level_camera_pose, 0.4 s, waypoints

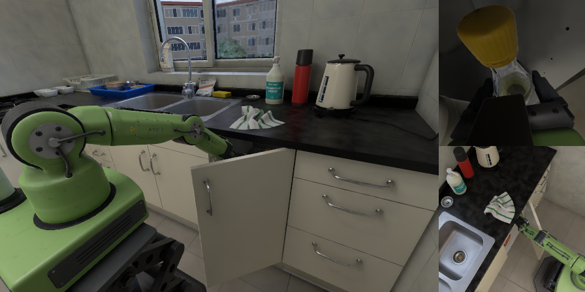R 196 526 762, 73 56 40, 49 0 -87, 84. Camera 1122, -2 45 90, 100 6 0
R549632440573556540549500413084

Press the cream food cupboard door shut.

R514625424572560535544500410084
